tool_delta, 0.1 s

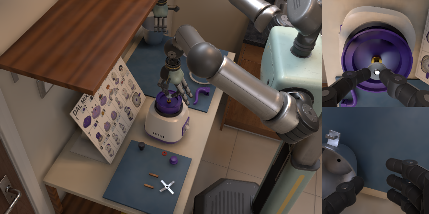R 44 1118 1592, 0 100 0, 7 0 -100, 28, tips 0 -24 145, 23 22 146, 0 22 147, -23 22 147. L 88 1057 1044, 0 100 0, -93 0 37, 10, tips 0 14 145, 23 -85 143, 0 -13 146, -23 -84 143. Base. Camera 1291, 3 74 67, 100 -5 0

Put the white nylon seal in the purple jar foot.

R500500500500500500500t500501500i500500500m500500500r500501500 L500500510500500500490t500494498i500499499m500511497r500496497 B500500500
